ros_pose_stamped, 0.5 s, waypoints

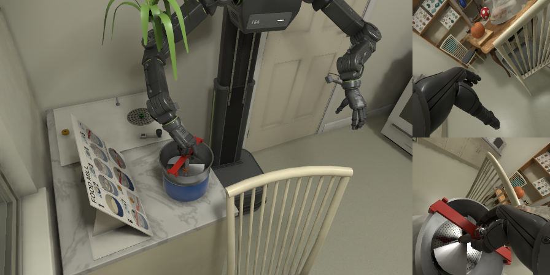R 464 -447 172, 1 -1 -100, 74 67 0, 28, tips 12 18 104, 20 58 106, 5 59 105, -9 36 47, -18 35 43. L 533 159 256, 0 0 -100, -100 0 0, 81, tips 13 10 103, 18 -89 104, 3 -89 105, -11 -90 102, -24 -88 86. Base. Camera 1179 -667 898, -70 28 -65, 33 94 6
right_pose: {position: {x: 0.4639, y: -0.4469, z: 0.1716}, orientation: {x: 0.407, y: 0.913, z: -0.003, w: 0.006}}
right_gripper: {position: 0.0276}
right_thumb: {thumb_x: 0.0123, thumb_y: 0.0182, thumb_z: 0.1044}
right_index: {index_x: 0.0202, index_y: 0.0577, index_z: 0.1055}
right_middle: {middle_x: 0.0053, middle_y: 0.0591, middle_z: 0.1054}
right_ring: {ring_x: -0.0088, ring_y: 0.0364, ring_z: 0.0469}
right_little: {little_x: -0.0184, little_y: 0.0351, little_z: 0.0425}
left_pose: {position: {x: 0.5333, y: 0.1588, z: 0.2562}, orientation: {x: 0.707, y: -0.707, z: -0.001, w: 0.000}}
left_gripper: {position: 0.0806}
left_thumb: {thumb_x: 0.0126, thumb_y: 0.0103, thumb_z: 0.1033}
left_index: {index_x: 0.0177, index_y: -0.0890, index_z: 0.1043}
left_middle: {middle_x: 0.0033, middle_y: -0.0895, middle_z: 0.1053}
left_ring: {ring_x: -0.0106, ring_y: -0.0901, ring_z: 0.1021}
left_little: {little_x: -0.0237, little_y: -0.0878, little_z: 0.0858}
base: {forward: 0.0000, left: 0.0000, turn_left: 0.000}

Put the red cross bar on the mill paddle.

right_pose: {position: {x: 0.4629, y: -0.4469, z: 0.1666}, orientation: {x: 0.403, y: 0.915, z: -0.003, w: 0.005}}
right_gripper: {position: 0.0344}
right_thumb: {thumb_x: 0.0123, thumb_y: 0.0142, thumb_z: 0.1044}
right_index: {index_x: 0.0204, index_y: 0.0621, index_z: 0.1054}
right_middle: {middle_x: 0.0053, middle_y: 0.0633, middle_z: 0.1054}
right_ring: {ring_x: -0.0091, ring_y: 0.0359, ring_z: 0.0465}
right_little: {little_x: -0.0180, little_y: 0.0350, little_z: 0.0425}
left_pose: {position: {x: 0.5332, y: 0.1587, z: 0.2562}, orientation: {x: 0.707, y: -0.707, z: 0.000, w: 0.000}}
